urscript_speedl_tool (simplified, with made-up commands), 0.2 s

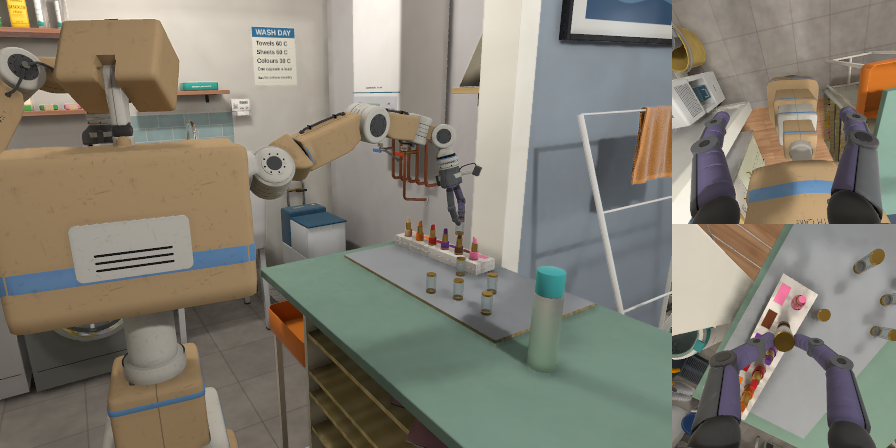R 340 355 1271, 22 97 -13, -51 0 -86, 18, tips 0 -18 146, 0 17 146. L -610 216 1229, 0 100 0, 93 0 36, 126, tips 0 75 146, 0 -74 147. Base. Camera 501, -1 27 96, 100 2 0

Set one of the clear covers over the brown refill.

right: speedl(in_tool([-0.014, -0.004, 0.062, 0.00, 0.00, 0.00]), a=5)
right: rq_move(247)
right: set_thumb([0.000, 0.000, 0.000])
right: set_index([0.000, 0.000, 0.000])
left: speedl(in_tool([0.000, 0.000, 0.000, 0.00, 0.00, 0.00]), a=5)
left: rq_move(0)
left: set_thumb([0.000, 0.000, 0.000])
left: set_index([0.000, 0.000, 0.000])
set_base([0.000, 0.000, 0.00])
